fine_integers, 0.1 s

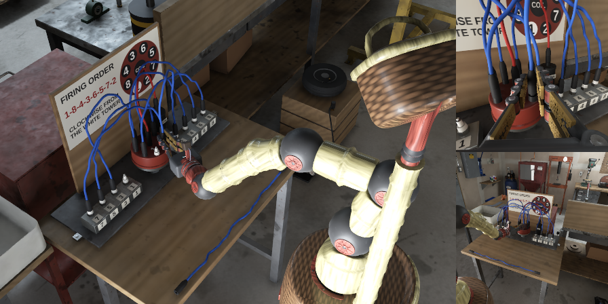R 690 -269 174, 77 -64 -9, -64 -77 0, 16. Base. Camera 52 937 1440, 23 -67 -70, -95 -32 0
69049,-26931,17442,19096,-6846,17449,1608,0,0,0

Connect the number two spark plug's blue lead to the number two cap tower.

68530,-26726,14640,19702,-7034,16906,40,10,5,1
